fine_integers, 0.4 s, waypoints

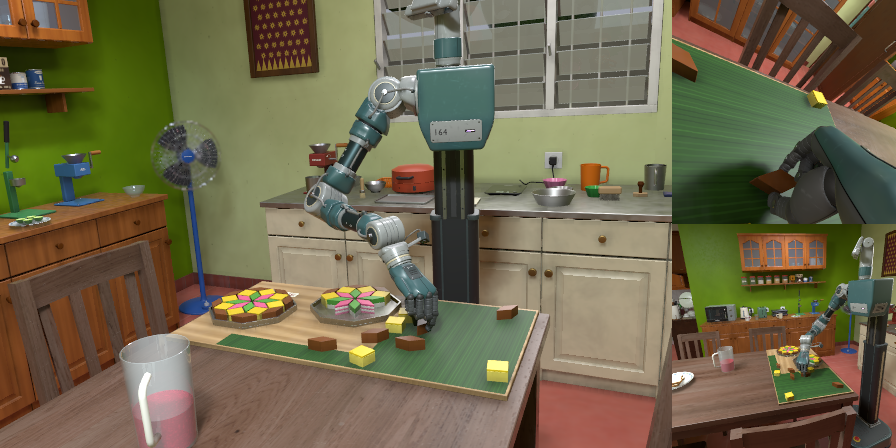R 458 -43 785, 0 0 -100, 67 75 0, 12, tips 15 28 124, 15 66 125, 6 43 74, -10 40 66, -21 39 59. Base. Camera 1658 109 1302, -94 -27 -22, -26 96 -6
45836,-4279,78501,11187,29327,-21,1177,1465,2771,12424,1511,6585,12536,608,4310,7369,-951,4028,6555,-2144,3936,5898,0,0,0

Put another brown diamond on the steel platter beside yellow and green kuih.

45164,-5985,81473,10317,29719,-233,0,1465,3181,12347,1505,6315,12466,607,4309,7171,-999,4025,6362,-2136,3935,5786,-4,15,0
